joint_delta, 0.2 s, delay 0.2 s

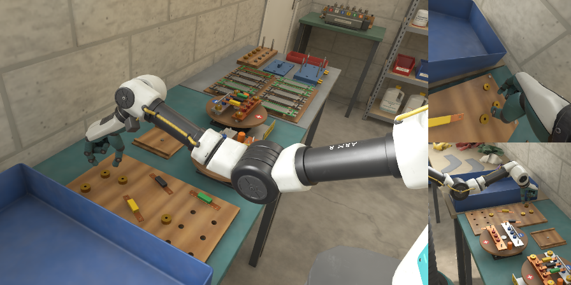R joints 46 13 63 26 -76 -27, 649 -303 75, -1 0 -100, 93 36 -1, 20, tips 15 23 124, 15 71 126, 6 43 74, -10 40 66, -21 39 59. Torso joints 396. Base. Camera 252 235 598, 19 -81 -56, -95 -30 12

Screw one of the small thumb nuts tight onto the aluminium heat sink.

R557434334408634551499t500500500i500500500m500500499r500500500l501500499 B500500500
